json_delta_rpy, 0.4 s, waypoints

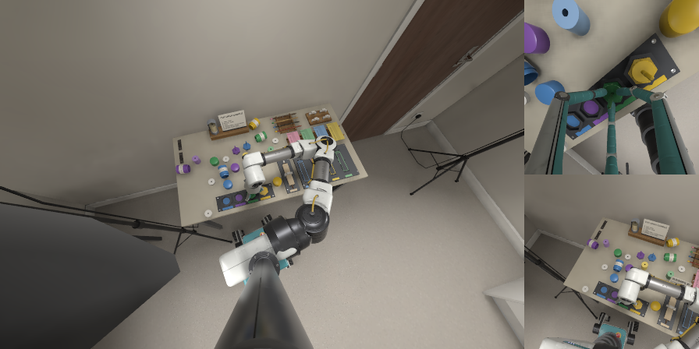R 312 -82 40, 7 9 -99, -98 -17 -9, 21, tips 0 -17 199, 15 8 200, -15 8 199. Camera 48 -31 1014, 33 -15 -93, -42 -91 0

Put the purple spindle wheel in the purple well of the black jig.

{"arm": {"position": {"x": 4.6, "y": 0.4, "z": 39.8}, "rotation": {"roll": -0.3, "pitch": 0.1, "yaw": -0.1}, "thumb": {"thumb_x": 0.0, "thumb_y": -0.1, "thumb_z": 0.0}, "index": {"index_x": 0.3, "index_y": 0.0, "index_z": 0.0}, "middle": {"middle_x": 0.6, "middle_y": -0.2, "middle_z": 0.0}}}
